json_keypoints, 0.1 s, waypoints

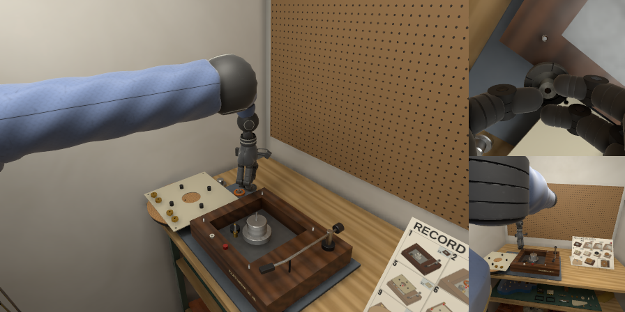R 934 -227 125, -1 1 -100, -95 -30 1, 3, tips 0 -16 159, 15 15 162, -15 5 158. Base. Camera 121 -862 796, 67 58 -47, 63 -77 -5
{"arm": {"points": [934.9, -228.5, 244.7, 944.5, -224.0, 124.6, 922.5, -231.0, 124.8], "thumb": [0.0, -15.5, 159.3], "index": [15.2, 15.4, 162.0], "middle": [-15.2, 4.8, 157.9]}, "base": [0.0, 0.0, 0.000]}

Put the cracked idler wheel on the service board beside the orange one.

{"arm": {"points": [975.7, -212.8, 244.3, 986.2, -210.2, 124.4, 966.6, -214.0, 124.3], "thumb": [0.0, -9.8, 156.3], "index": [15.2, 5.3, 156.9], "middle": [-15.2, 6.1, 157.9]}, "base": [0.1, 0.0, 0.000]}
